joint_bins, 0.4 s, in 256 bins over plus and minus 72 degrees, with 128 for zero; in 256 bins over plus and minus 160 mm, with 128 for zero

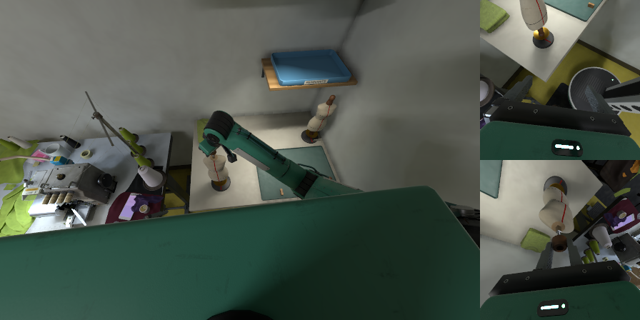R joints 32 6 -51 110 25 -103 19, 497 53 358, 27 24 -93, -68 74 0, 29. L joints -49 21 11 127 61 -56 101, 248 254 206, 39 -54 -74, -89 -42 -16, 110. Torso joints 900. Base. Camera 119 -22 916, 49 -5 -87, -12 -99 -1

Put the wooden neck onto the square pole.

128 127 127 127 128 128 128 0 128 128 128 128 128 128 128 255 128 128 128 128
